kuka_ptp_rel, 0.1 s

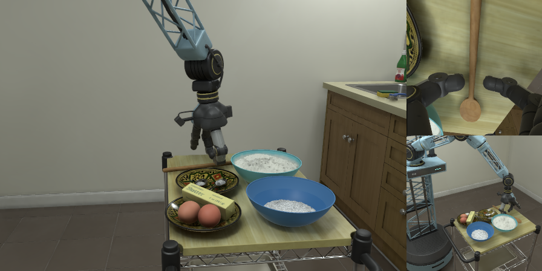R joints -30 61 8 78 -17 37 -49, 743 461 21, 12 1 -99, -10 100 0, 27, tips 0 -26 158, 30 123 159, 0 24 160, -30 123 159. Torso joints 661. Camera 517 -546 392, 18 94 -28, 98 -19 0

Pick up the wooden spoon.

PTP_REL {A1 -0.08, A2 0.20, A3 -0.05, A4 -0.06, A5 -0.02, A6 -0.14, A7 0.07}
GRIP(26.7)
